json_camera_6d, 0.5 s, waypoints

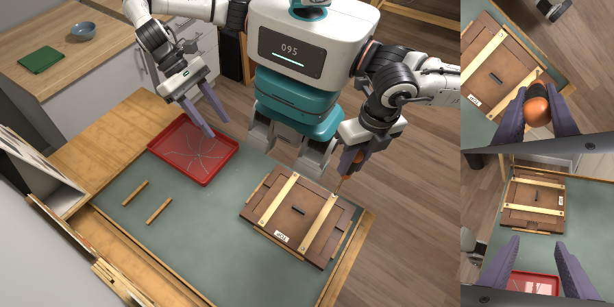R -33 -72 761, 55 75 36, -59 66 -46, 54. L 292 34 720, 2 59 81, 95 -26 16, 29. Base. Camera 798, -2 -59 -81
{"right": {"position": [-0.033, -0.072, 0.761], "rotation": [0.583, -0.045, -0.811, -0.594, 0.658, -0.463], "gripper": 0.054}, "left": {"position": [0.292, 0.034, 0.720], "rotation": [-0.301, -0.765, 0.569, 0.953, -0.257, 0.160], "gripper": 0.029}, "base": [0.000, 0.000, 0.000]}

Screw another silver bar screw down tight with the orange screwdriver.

{"right": {"position": [-0.033, -0.072, 0.761], "rotation": [0.583, -0.045, -0.811, -0.594, 0.658, -0.463], "gripper": 0.054}, "left": {"position": [0.292, 0.040, 0.726], "rotation": [-0.642, -0.609, 0.465, 0.766, -0.530, 0.364], "gripper": 0.000}, "base": [0.000, 0.000, 0.000]}
